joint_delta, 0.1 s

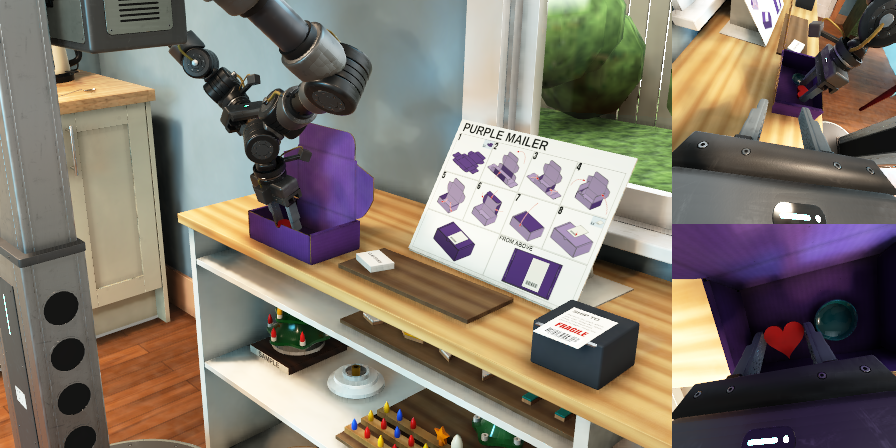R joints 49 12 -102 85 -46 -54 145, 427 -45 47, 34 7 -94, 1 -100 -7, 53. L joints 70 35 -124 82 2 28 54, 500 116 182, -2 -85 -53, -100 2 0, 44. Torso joints 927. Base. Camera -579 -1349 634, 62 71 -34, 75 -66 -1

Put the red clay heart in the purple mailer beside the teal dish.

R486464484431504497486495 L501500500502499499500500 B500500500
